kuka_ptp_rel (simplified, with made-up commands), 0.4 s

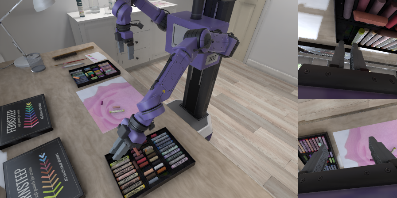R joints 131 22 65 90 96 102 -154, 485 -59 175, 0 0 -100, 0 100 0, 94. L joints 115 5 -21 52 64 -36 -41, 778 376 47, 67 -6 -74, 7 100 -2, 18. Torso joints 567. Camera 882 728 581, -44 -63 -64, -82 57 0

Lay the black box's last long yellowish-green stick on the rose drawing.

L: PTP_REL {A1 -1.69, A2 1.74, A3 -0.16, A4 -2.54, A5 -0.71, A6 -0.47, A7 -0.98}
L: GRIP(15.0)
